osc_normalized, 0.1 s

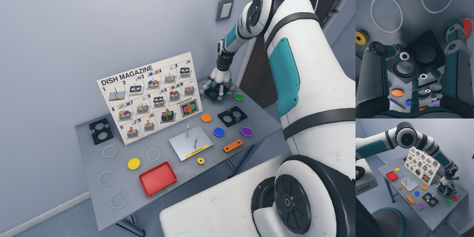R 659 -275 41, 0 0 -100, -98 -21 0, 89, tips 0 -53 147, 99 -32 141, 29 43 146, -29 43 146, -95 -31 142. Base. Camera 96 205 687, 57 -25 -78, -40 -92 0

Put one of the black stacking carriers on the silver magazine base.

[0.000, 0.000, 0.000, 0.000, 0.000, 0.000, 0.07, 0.000, 0.000, 0.000, 0.014, -0.005, -0.008, 0.000, 0.000, 0.000, 0.000, 0.000, 0.000, 0.015, 0.008, 0.009, 0.000, 0.000, 0.000]
